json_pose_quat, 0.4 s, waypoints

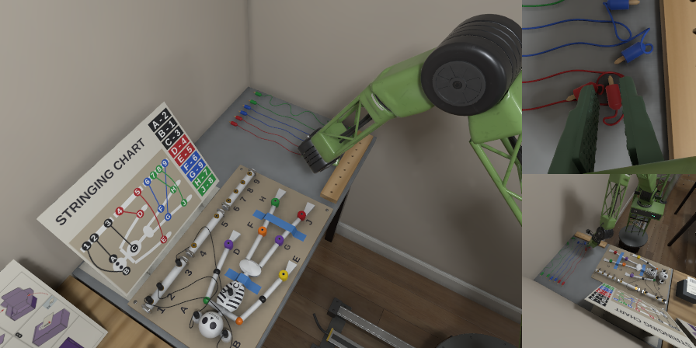R 832 -328 33, 9 -64 -77, -99 -14 0, 21. Base. Camera 646 474 979, 28 -54 -80, -89 -46 0
{"arm": {"position": [0.832, -0.328, 0.033], "rotation": [0.225, 0.708, -0.618, 0.258], "gripper": 0.021}, "base": [0.000, 0.000, 0.000]}

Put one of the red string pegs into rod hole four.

{"arm": {"position": [0.832, -0.327, 0.006], "rotation": [0.225, 0.708, -0.617, 0.258]}}
